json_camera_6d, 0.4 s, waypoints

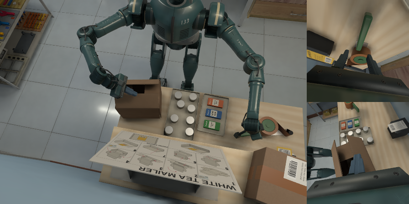R -96 -41 1027, 71 36 60, -18 93 -33, 0. L 554 161 1102, 50 26 83, -13 -92 37, 54. Base. Camera 1228, -7 -36 -93
{"right": {"position": [-0.096, -0.041, 1.027], "rotation": [0.678, -0.125, -0.724, -0.184, 0.925, -0.332], "gripper": 0.000}, "left": {"position": [0.554, 0.161, 1.102], "rotation": [-0.857, 0.294, 0.422, -0.135, -0.920, 0.367], "gripper": 0.054}, "base": [0.000, 0.000, 0.000]}

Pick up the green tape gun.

{"right": {"position": [-0.097, -0.041, 1.027], "rotation": [0.678, -0.125, -0.724, -0.183, 0.926, -0.331], "gripper": 0.001}, "left": {"position": [0.572, 0.176, 1.114], "rotation": [-0.834, 0.314, 0.454, -0.136, -0.914, 0.383], "gripper": 0.054}, "base": [0.000, 0.000, 0.000]}
